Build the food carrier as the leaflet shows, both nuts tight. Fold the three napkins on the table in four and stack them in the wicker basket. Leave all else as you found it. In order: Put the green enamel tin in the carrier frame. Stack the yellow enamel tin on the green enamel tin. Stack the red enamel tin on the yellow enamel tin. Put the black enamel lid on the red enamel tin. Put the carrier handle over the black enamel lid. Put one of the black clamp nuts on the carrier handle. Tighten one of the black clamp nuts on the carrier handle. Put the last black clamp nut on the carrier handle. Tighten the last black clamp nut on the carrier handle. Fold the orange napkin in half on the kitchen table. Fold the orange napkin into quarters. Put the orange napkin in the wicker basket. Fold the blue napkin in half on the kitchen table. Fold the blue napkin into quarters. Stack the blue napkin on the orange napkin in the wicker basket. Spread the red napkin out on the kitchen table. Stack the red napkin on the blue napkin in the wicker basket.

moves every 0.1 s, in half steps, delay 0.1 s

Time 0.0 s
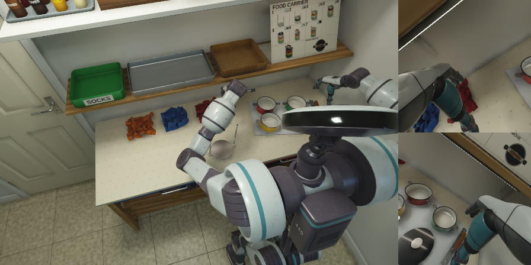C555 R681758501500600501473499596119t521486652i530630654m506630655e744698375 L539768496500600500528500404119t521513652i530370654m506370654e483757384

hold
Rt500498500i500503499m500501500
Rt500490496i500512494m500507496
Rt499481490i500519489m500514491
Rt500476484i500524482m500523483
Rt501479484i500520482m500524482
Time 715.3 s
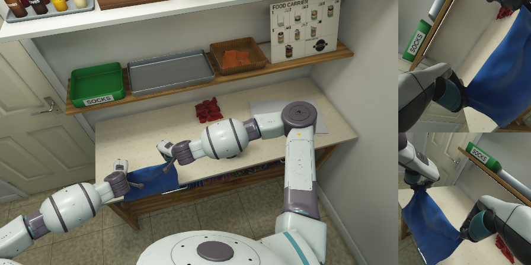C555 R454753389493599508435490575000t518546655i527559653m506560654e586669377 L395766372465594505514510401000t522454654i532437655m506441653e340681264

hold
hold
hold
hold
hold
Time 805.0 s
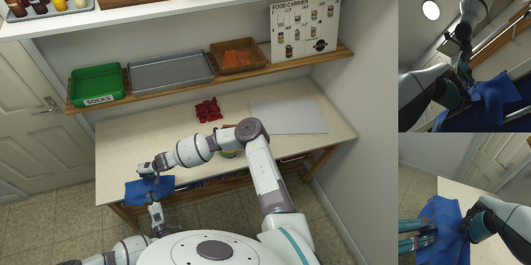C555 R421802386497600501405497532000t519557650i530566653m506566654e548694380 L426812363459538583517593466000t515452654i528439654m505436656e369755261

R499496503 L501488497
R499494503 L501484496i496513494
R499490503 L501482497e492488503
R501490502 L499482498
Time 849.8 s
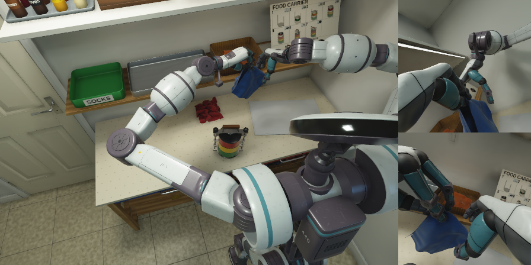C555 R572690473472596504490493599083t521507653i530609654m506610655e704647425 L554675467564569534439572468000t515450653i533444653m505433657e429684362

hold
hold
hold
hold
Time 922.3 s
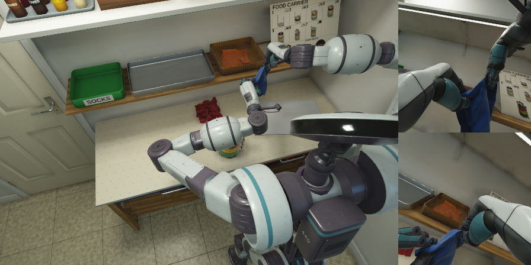C555 R577682478487594532483466592000t517541654i530557653m506563655e704639421 L562701466533536587566558451001t522456655i530435656m506435655e454728378

Lt502473490i499519492m501509495
Lt503468488i499522491m501511495
hold
hold
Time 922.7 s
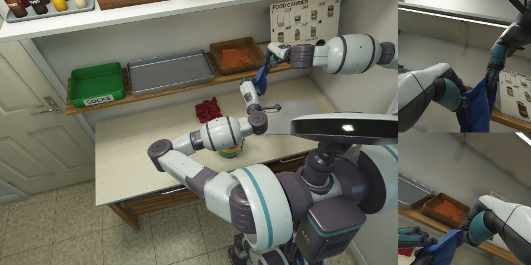C555 R577682478487594532483466592000t517541654i530557653m506563655e704639421 L562701466533536587566558451000t522454654i530435656m506436655e455728378

hold
hold
hold
hold
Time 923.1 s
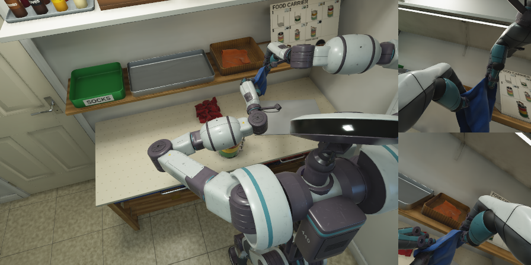C555 R577682478487594532483466592000t517541654i530557653m506563655e704639421 L562701466533536587566558451000t520455654i525436655m506436655e454728378

hold
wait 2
L496496501496504501500
L492492503493508505500
L486486503488512509500
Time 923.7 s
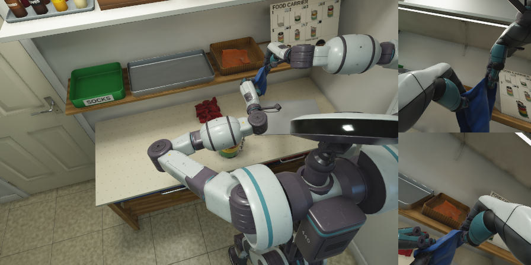C555 R577682478487594532483466592000t517541654i530557653m506563655e704639421 L562701466534537586565557450000t520455654i525436655m506436655e454727378

L482484502485516512500e456446484
L482482502485518512500e453438483
L482480504483518512500e457438481
L483478506483518512500e461438480
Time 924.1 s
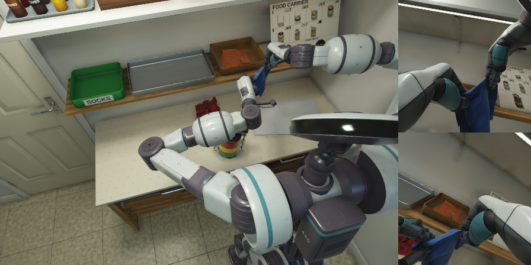C555 R577682478487594532483466592000t517541654i530557653m506563655e704639421 L559698467539547579555556439000t520455654i525436655m506436655e446717375

L483476506483518512500e464434481
L485478505483518512500
L486476507483518512500
L486474509483518512500
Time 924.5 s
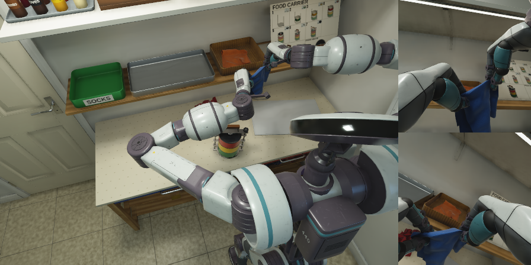C555 R577682478487594532483466592000t517541654i530557653m506563655e704639421 L556694467544560567542553426000t520455654i525436655m506436655e439705371

L487474511483518512500
L489474510483518512500
L491474510483518512500
L493474509483518512500
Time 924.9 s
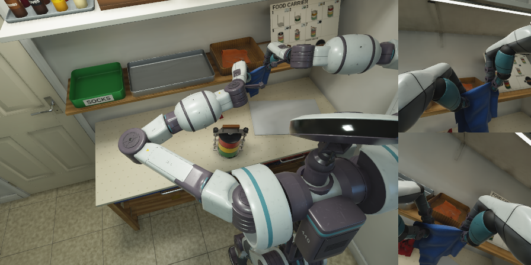C555 R577682478487594532483466592000t517541654i530557653m506563655e705639421 L554690469545570555529547417000t520455654i525435655m506436655e434693369

L493476511483518512500e493438498
L494476513483518512500
L496476512485518512500
L497482510487514511500
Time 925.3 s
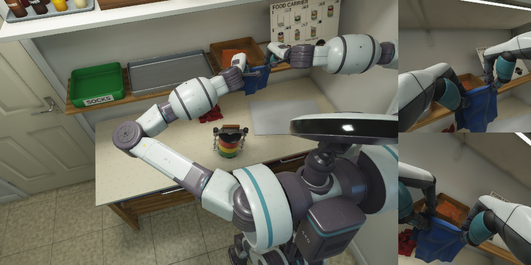C555 R577682478487594532483466592000t517541654i530557653m506563655e704639421 L552685470545581539512537408000t520455654i525435655m506436655e433680369

L498486507490510508500
L499492503
hold
hold
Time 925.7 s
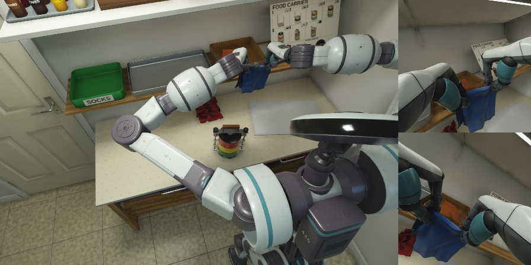C555 R577682478487594532483466592000t517541654i530557653m506563655e704639421 L552682471543585529503531405000t520455654i525435655m506436655e434675371

hold
hold
hold
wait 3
R499506504 L499504504502502499500
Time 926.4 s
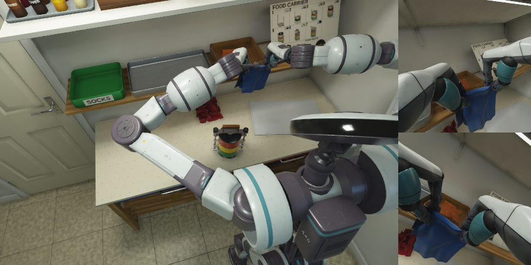C555 R577682478487594532483466592000t517541654i530557653m506563655e704639421 L552682471543585529503531405000t520455654i525435655m506436655e434675371

R497512510502502499500 L497510510503504501500
R495522515504504501500 L495518515505506502500
R492524520504504501500 L492522520507508502500
R494526524504504501500 L491524522509508501500
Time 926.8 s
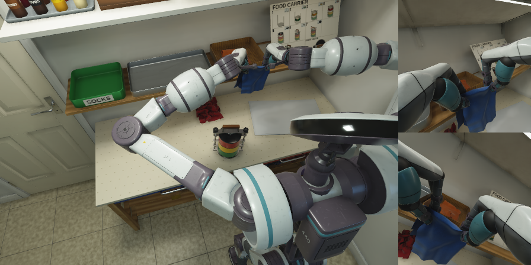C555 R576685480487593534484464592000t517541654i530557653m506563655e703640423 L551684473543585531500534406000t520455654i525435655m506436655e434676370

R494524524504502501500 L492522524509506501500
R494522524507502502500e491508510 L494522524508502499500
R494520525509500501500 L494520525508500499500
R494520525509500501500 L492520526508500499500
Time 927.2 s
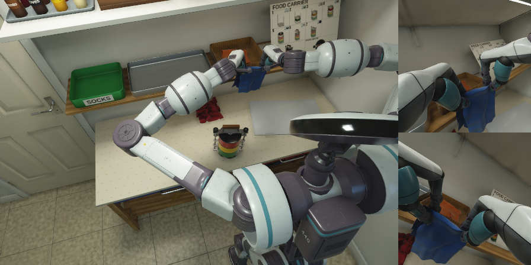C555 R575690485487592537486461591000t517541654i530557653m506563655e701642425 L550689478543584533496539408000t520455654i525435655m506437655e434681370

R493522528506500500500 L493518528506500500500
R492514531504500501500 L491514529506500498500
R491508533504500501500 L490508531e502504506
R491504533e488502509 L491506533502500499500e505498509
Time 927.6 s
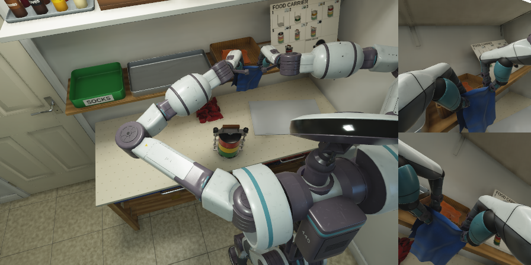C555 R573693492487590541486457589000t517541654i530557653m506563655e699645428 L548692485544582538497543410000t520455654i525435655m506437655e434685370

R493504532e486496507 L493502532
R492500531 L491498533
R492506531 L490504531
R491504533 L489504534
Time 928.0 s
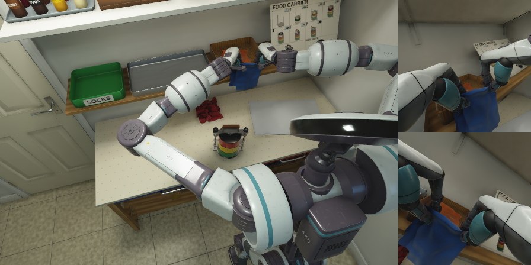C555 R571694499487590542486456589000t517541654i530557653m506563655e696645429 L546693492544582538496544410000t520455654i525435655m506437655e436684373

R491502535 L491502533
R491504535 L493504532
R491504533e486502509 L491502533
R491504533e486498507 L491504533e509494512
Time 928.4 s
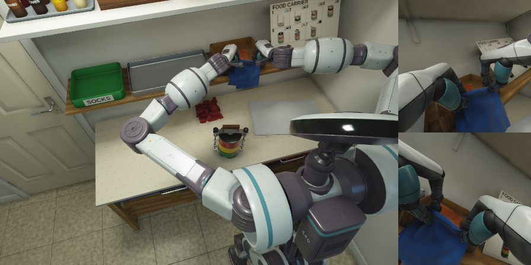C555 R569695506487590542486456589000t517541654i530557653m506563655e693646432 L544694499544581538496544410000t520455654i525435655m506437655e438685375

R491506535e482498509 L489506534
R491510535 L489508536
R492516537 L489512536
R492516537 L491512535
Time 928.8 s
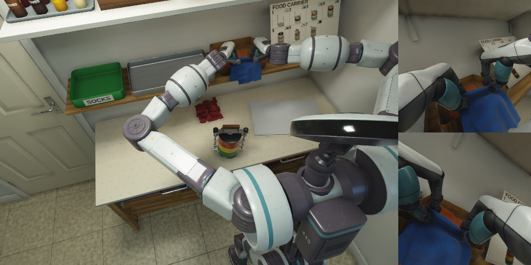C555 R567695513487590542486456589000t517541654i530557653m506563655e689646433 L542695506544582538496544410000t521455654i525435655m506437655e440684378

R491516535 L491508535
R492512531 L492510531
R491510529 L493512528
R493514528e484502508 L491516529
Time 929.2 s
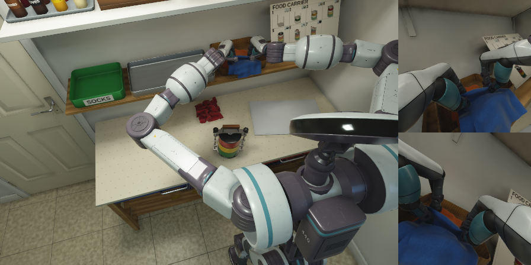C555 R565698520487590542486456589000t517541654i530557653m506563655e686648436 L540697513544582538497544410000t521455654i525435655m506437655e442685381

R493516528 L491516529
R492514531 L490516531
R490514531 L493512532
R491510533 L493510532e512494515
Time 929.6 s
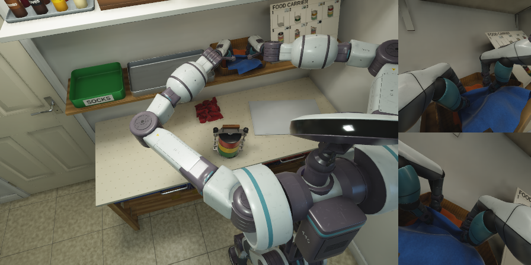C555 R563701526487590542486456589000t517541654i530557653m506563655e682649438 L538701519544581538497544410000t521455654i525435655m506437655e445686384

R493510532 L490506531
R492510531 L490506531
R491506533e479500507 L492506531
R491504535 L491506533
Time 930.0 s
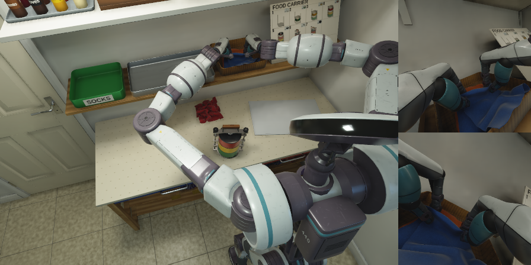C555 R561703533487590542486456589000t517541654i530557653m506563655e678652440 L536702526544581538497544410000t521455654i525435655m506437655e448685387

R491502533 L491504533
R490506531 L491508533
R493504532 L491502533
R495502527 L493500528
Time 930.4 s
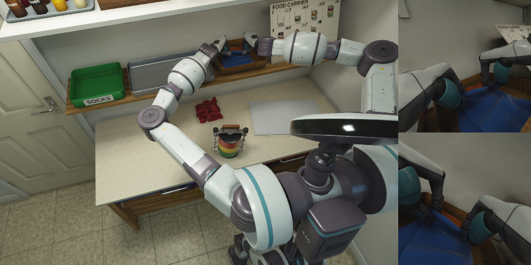C555 R559704540487590542486456589000t517541654i530557653m506563655e674652442 L534703533544581538497544410000t521455654i525435655m506437655e451685390

R496502518 L496500518
R497500510 L497500510
hold
hold
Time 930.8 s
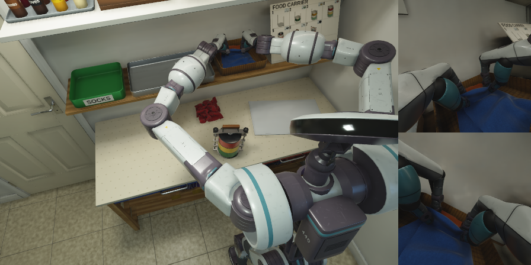C555 R559704544487590542486456589000t517541654i530557653m506563655e671653443 L533703537544581538497544410000t521455654i525435655m506437655e454685393

hold
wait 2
Lt503469488
L499498503t502480492i504512495m500501497
L499496504t501500498i504494500m500488500
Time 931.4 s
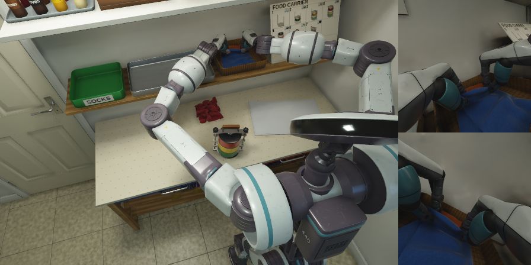C555 R559704544487590542486456589000t517541654i530557653m506563655e671653443 L533703537544581538497544410000t521455654i525435655m506437655e454685393

L500494506t500515499i504480499m500483500
L502494506t499519500i501480500m500478501
L502492506t499517500i501483499m500485500
L499490504t500507500
